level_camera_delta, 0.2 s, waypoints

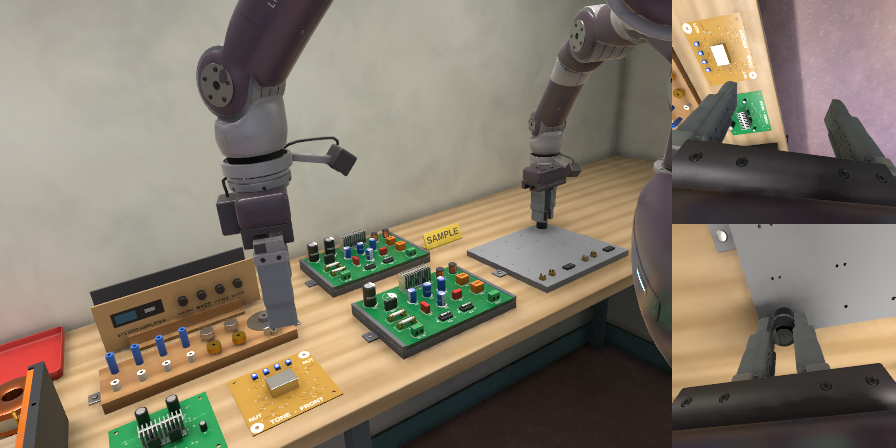R 455 448 1067, 0 100 0, -88 0 -47, 23. L -90 247 453, 0 100 0, 15 0 -99, 94. Base. Camera 482, -4 36 93, 99 11 0

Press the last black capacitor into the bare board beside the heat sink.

R500495500500500500477 L500500500 B500500500
